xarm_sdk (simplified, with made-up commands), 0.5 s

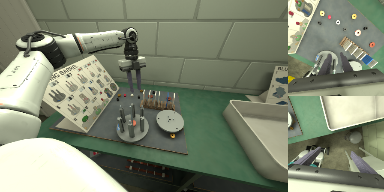R 383 -348 289, 0 0 -100, 0 -100 0, 128. L 509 334 180, -6 -11 -99, 90 -43 -1, 35. Head 32 38. Camera 143 46 489, 67 42 -62, 53 -85 0
right.set_servo_cartesian([383.4, -348.5, 288.9, -180.0, 0.0, 0.0])
right.set_gripper_position(850)
left.set_servo_cartesian([509.1, 334.1, 179.7, -179.5, 7.4, 64.4])
left.set_gripper_position(236)
head.move(32.2, 38.0)

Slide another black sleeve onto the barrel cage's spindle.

right.set_servo_cartesian([383.5, -348.2, 289.2, -180.0, 0.0, -0.1])
left.set_servo_cartesian([601.6, 382.2, 117.4, -180.0, 1.3, 64.4])
